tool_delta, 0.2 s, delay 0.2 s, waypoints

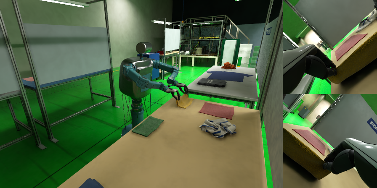R 339 560 1371, 43 85 -30, 70 -52 -49, 0, tips 16 36 124, 21 51 126, 7 51 124. L 457 560 1540, 42 85 -30, -70 52 49, 0, tips 15 -37 125, 21 -52 126, 4 -52 125. Base. Camera 1435, -1 34 94, 100 3 0

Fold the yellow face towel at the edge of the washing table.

R500473499501500500500t505539479i497473485m498489494 L500528500498500500500t505459478i497528485m501513493 B500500500
